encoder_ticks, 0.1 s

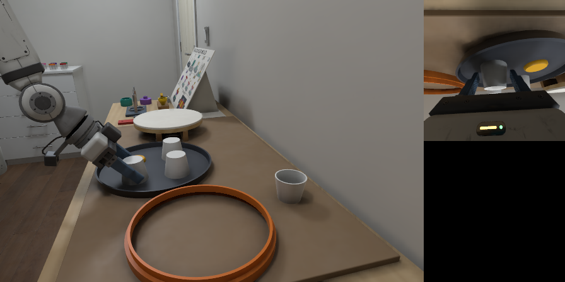R joints 0 30 131 144 25 -163, 583 58 40, 61 25 -75, -37 93 1, 70. Torso joints 470. Camera 787 -482 316, -5 93 -36, 100 4 -3
2046,2392,3542,3683,2333,195,70,470

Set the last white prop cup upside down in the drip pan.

2049,2365,3541,3623,2314,246,70,470
